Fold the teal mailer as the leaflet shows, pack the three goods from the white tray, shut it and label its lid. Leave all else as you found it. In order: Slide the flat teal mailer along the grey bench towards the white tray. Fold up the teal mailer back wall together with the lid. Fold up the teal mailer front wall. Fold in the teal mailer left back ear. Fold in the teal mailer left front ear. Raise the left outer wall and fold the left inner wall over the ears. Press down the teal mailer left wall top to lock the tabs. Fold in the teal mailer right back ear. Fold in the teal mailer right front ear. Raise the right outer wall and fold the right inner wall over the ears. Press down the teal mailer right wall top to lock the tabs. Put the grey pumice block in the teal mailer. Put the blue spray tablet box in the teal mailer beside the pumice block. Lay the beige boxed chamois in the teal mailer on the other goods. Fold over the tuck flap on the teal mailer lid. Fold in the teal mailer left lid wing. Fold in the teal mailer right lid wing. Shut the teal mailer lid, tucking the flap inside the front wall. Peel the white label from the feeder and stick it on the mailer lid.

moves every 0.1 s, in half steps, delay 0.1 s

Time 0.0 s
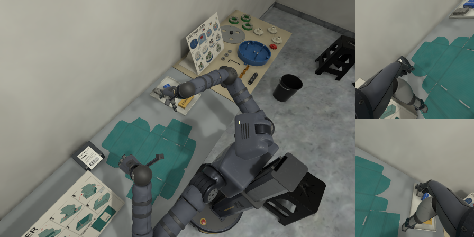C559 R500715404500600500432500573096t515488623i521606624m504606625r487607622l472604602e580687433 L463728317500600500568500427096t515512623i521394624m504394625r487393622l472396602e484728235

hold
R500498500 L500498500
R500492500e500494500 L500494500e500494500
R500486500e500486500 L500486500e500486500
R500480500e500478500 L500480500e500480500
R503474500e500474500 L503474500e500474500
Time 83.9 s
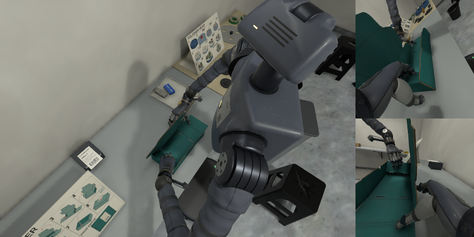C559 R520765399508580441419471450096t531487622i521597626m504606626r488607622l472604602e582674453 L503759329493598519473517405065t515490624i522413625m504407625r488408621l473413609e520678232

Rt476488494i500500501 L476500510506538494500t500496500i499507500m500504500r500501500l500503500
Rt475488494i500498501 L479502513504538496500t500496500i499508500m500503500l500502500
Ri500499500 L482502516501536496500m500503500l500503500
L486506517500528497500t500497500i499508500m500503500r500501500
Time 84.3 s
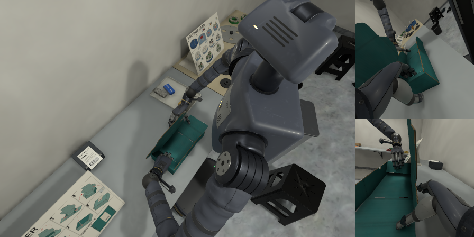C559 R520765399508580441419471450096t530486622i521598626m504606626r488607622l472604602e582674453 L499760331503597523449522417056t515485625i521416625m504411625r488409621l473417609e512678238

Rt474489494i501501500 L490510516497516500500t500497500i500508500m500503500r500501500l500503500
Rt473490494i501500500 L495516511492506506500t500497500m500503500l500503500
Rt472490494 L496520507483500512500t500504500i500500499m500506500r500510500l500498500
Rt474490494 L497522503476498516500i500498500
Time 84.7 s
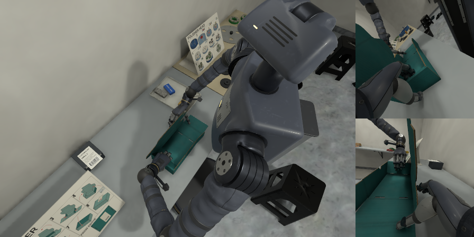C559 R520765399508580441419471449096t529486622i521599626m504606626r488607622l472604602e582674454 L498762333504598519440518422048t515481625i521421626m504415625r488410621l473420609e507680245

Rt473490494 L497518500475498518500l500497500
Rt472490494i501498501 L497510500483498512500
Rt471490494 L499504501i499502500
Rt470490494 L499502501499500501500
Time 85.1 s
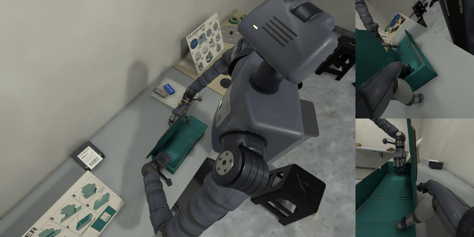C559 R520765399509580441418472450096t529486622i521599626m504606626r488607622l472604602e582674454 L497765332494600506440501420053t515486625i521418626m504419625r488419621l473417609e505680247

Rt468491493
Rt467492493 Li500502500m500502500
Rt466492493
Rt468492493i502499500 Li500503500
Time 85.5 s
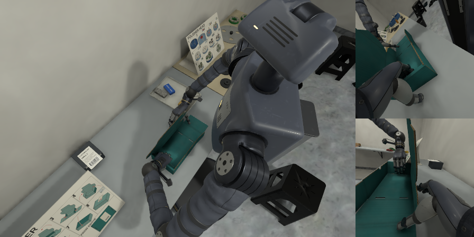C559 R520765398509580441418472450096t527486622i520598626m504606626r488607622l472604602e582674454 L497765332494600506440501420053t515486625i521419625m504419625r488419621l473417609e505680247

hold
Rt468492493i502500500 Lt501491500i500499500m500499500r500508500
Lt502477500i500499500r498510502
Rt467493492i502499500 Lt503470497i500503500m500504500r499518496
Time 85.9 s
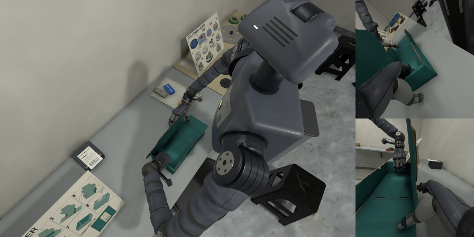C559 R520765399509580441418472450096t527486622i520599626m504606626r488607622l472604602e582674454 L497765332494600506440501420049t516483625i521419625m504419625r488422622l473417609e505680247

Rt464493492 Lt504471495i501511501m499511501r498518495
Lt503480495i501519497m500518495r499518495
Ri502498501 Lt504471488i501518496m500518494r500517494
Rt464494491i502497501 L497500503t505465485i501518496m501517494r501517494
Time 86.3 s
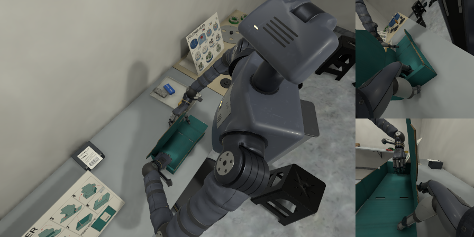C559 R521765398509580441418472450096t526486623i520599625m504606626r488607622l472604602e582674454 L497765332494600506440501420022t517465625i522427626m504428625r484431621l471417609e505680247

Lt504465485i500518495m501517493r502514494
Lt503466484i499517494m501516492r502512495
Rt468497493 Lt501467482i498517493m500516491r502510496
Rt470500494i503499500
